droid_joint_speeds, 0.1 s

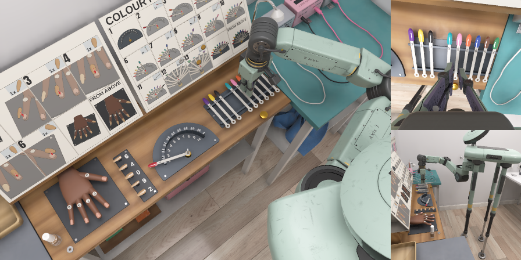R joints 56 100 -73 117 -73 101 -144, 633 30 75, 0 0 -100, 48 -88 0, 10. Torso joints 555. Base. Camera 109 338 1048, 40 -10 -91, -24 -97 1

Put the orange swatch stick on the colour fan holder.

[0.13, -0.11, -0.20, 0.03, -0.24, -0.12, 0.17, 0.91, 0.001, 0.000, 0.000, 0.00]
